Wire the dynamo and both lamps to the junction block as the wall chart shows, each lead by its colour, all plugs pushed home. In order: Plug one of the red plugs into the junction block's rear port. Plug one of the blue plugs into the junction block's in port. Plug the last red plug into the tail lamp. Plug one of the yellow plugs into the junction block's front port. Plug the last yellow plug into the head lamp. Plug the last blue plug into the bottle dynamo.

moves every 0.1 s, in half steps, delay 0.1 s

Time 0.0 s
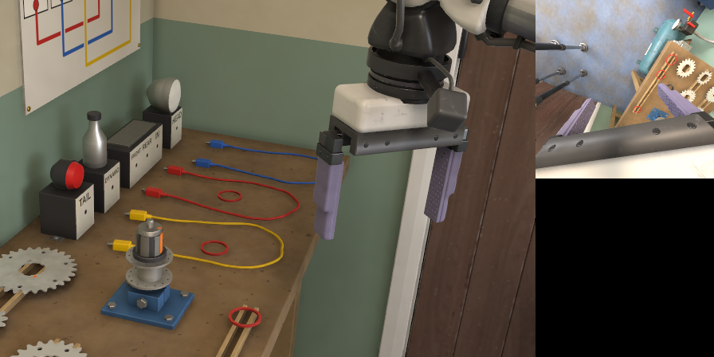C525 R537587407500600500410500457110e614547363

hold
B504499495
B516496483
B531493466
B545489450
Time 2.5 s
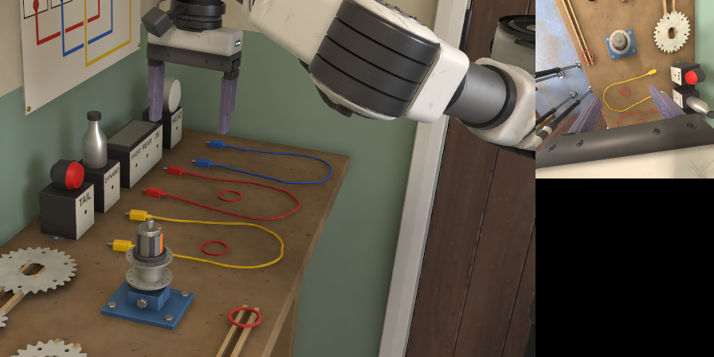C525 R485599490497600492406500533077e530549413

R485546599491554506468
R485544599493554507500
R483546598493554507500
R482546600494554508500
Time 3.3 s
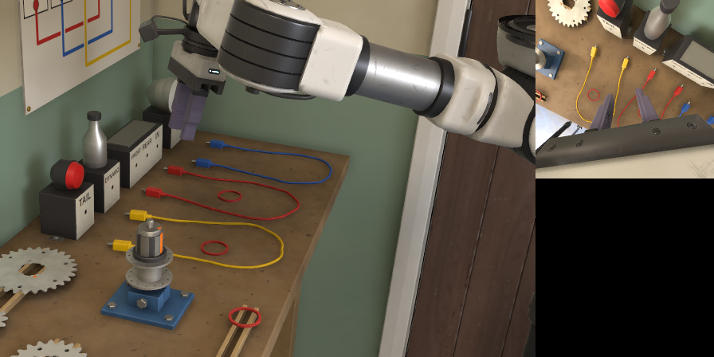C525 R478618531479597490458501591038e508556446

R482544604499554512500
R483546602500554510500
R484548601500554510500
R485552596502552511500
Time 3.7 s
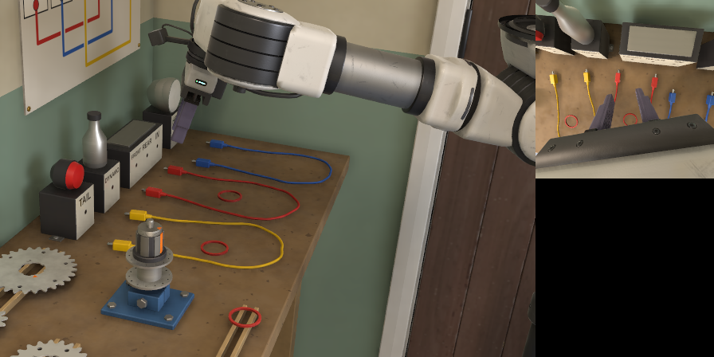C525 R474628553470595498497501600038e503561463

R486558587503546509500
R490560561503532507500
R494556533502516504500e496538519
R496534512502506504500e498528503
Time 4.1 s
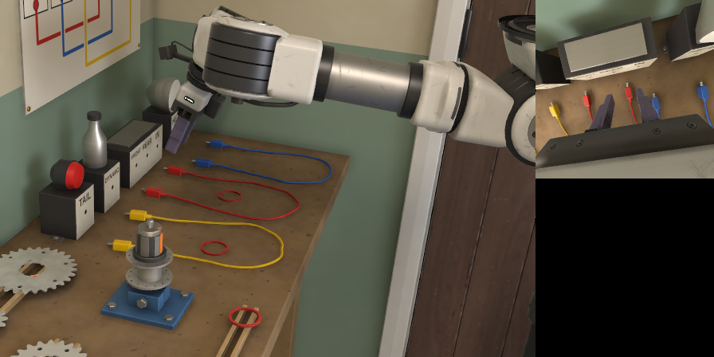C525 R472640569466594508525501597038e501569475

R497512501502502501500e499508497
Re499502497
hold
R500500500
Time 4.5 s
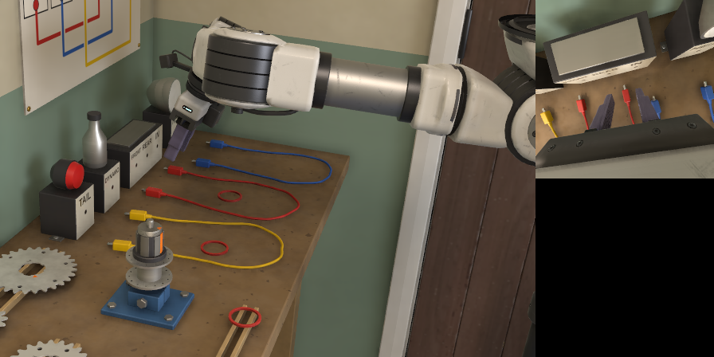C525 R472643570465593510527500596038e501572475

R500500500500500500492
R503504499
R503508499500498500500
R503512499
R503512499
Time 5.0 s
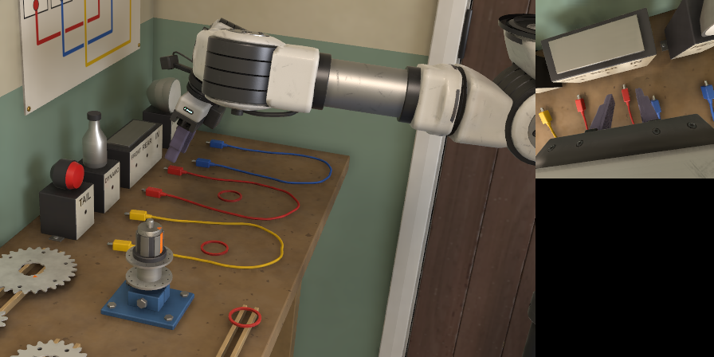C525 R472644569465593510527500596031e501573475

R504510498
R503510499
R503512499
R503512499
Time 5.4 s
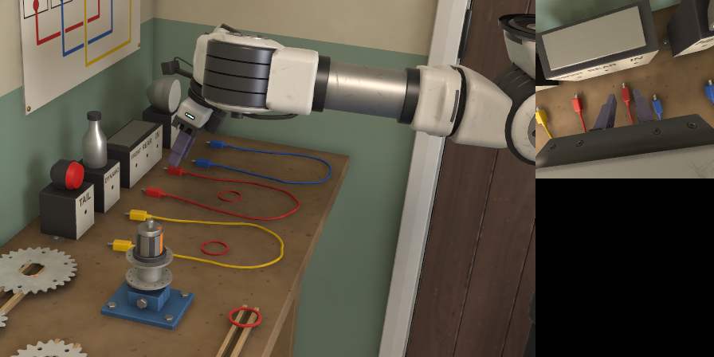C525 R473646569465593510526500597030e501574475

R501512498
R500512500
R500512500
R500512500
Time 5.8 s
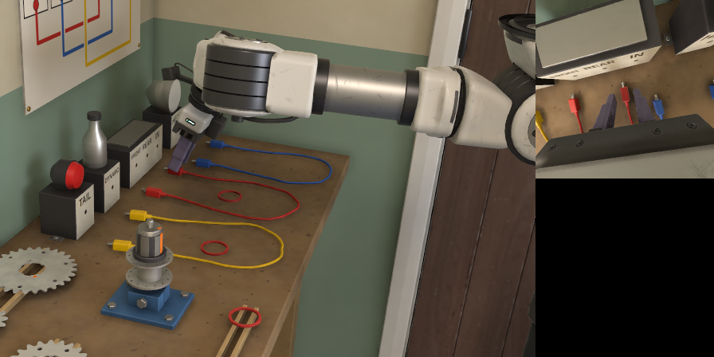C525 R473648569465593510526500597030e501575475

R500512500
R500512500
R500510500
R500510500
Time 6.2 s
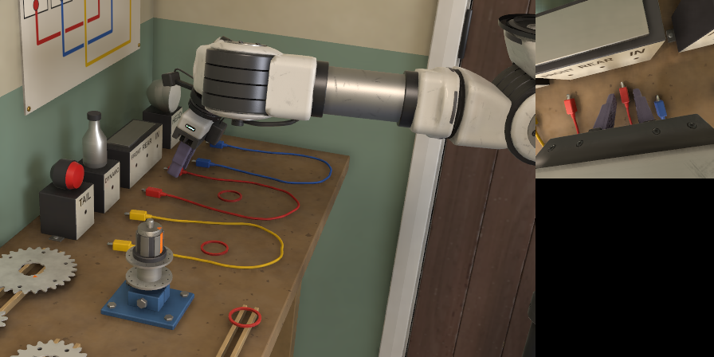C525 R473651569465593509526500597030e501576476

R500512500
R500500500
hold
hold
